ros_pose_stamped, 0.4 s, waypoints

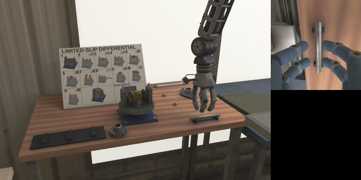R 549 229 63, -15 0 -99, 99 1 -15, 23, tips 18 -21 146, 18 19 145, -18 19 145, -18 -19 146. Base. Camera -239 705 496, 90 -21 -37, -24 -97 -2
pose: {position: {x: 0.5494, y: 0.2287, z: 0.0633}, orientation: {x: -0.702, y: -0.708, z: 0.053, w: 0.055}}
gripper: {position: 0.0233}
thumb: {thumb_x: 0.0183, thumb_y: -0.0207, thumb_z: 0.1456}
index: {index_x: 0.0184, index_y: 0.0185, index_z: 0.1452}
middle: {middle_x: -0.0184, middle_y: 0.0186, middle_z: 0.1454}
ring: {ring_x: -0.0184, ring_y: -0.0186, ring_z: 0.1455}
base: {forward: 0.0000, left: 0.0000, turn_left: 0.000}

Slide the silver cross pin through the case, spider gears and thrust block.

pose: {position: {x: 0.5496, y: 0.2287, z: 0.0593}, orientation: {x: -0.702, y: -0.708, z: 0.054, w: 0.051}}
gripper: {position: 0.0302}
thumb: {thumb_x: 0.0183, thumb_y: -0.0224, thumb_z: 0.1461}
index: {index_x: 0.0184, index_y: 0.0228, index_z: 0.1463}
middle: {middle_x: -0.0184, middle_y: 0.0230, middle_z: 0.1464}
ring: {ring_x: -0.0184, ring_y: -0.0230, ring_z: 0.1465}
base: {forward: 0.0000, left: -0.0003, turn_left: 0.000}
